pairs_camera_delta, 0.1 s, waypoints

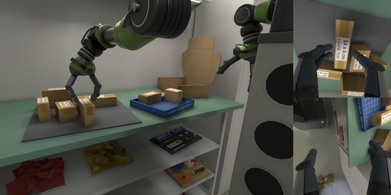R 358 -74 686, -21 82 53, -47 -56 68, 126, tips 0 -75 146, 12 74 147, -12 74 147. L -239 -1 651, -4 96 27, -85 11 -51, 47, tips 0 32 145, 12 -32 147, -12 -32 147. Base. Camera 277, 4 -96 -27

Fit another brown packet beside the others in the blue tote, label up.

R: position x=+0 y=+0 z=+0 rotation rx=+0.3 ry=+0.0 rz=-0.2 index index_x=+0 index_y=+0 index_z=+0 middle middle_x=+0 middle_y=+0 middle_z=+0 | L: position x=+0 y=+5 z=+2 rotation rx=+0.0 ry=+0.0 rz=+0.2 grip=-2 thumb thumb_x=+0 thumb_y=+1 thumb_z=+1 index index_x=+0 index_y=-1 index_z=+1 middle middle_x=+0 middle_y=-1 middle_z=+1 | base forward=+0 left=+0 turn_left=+0.0
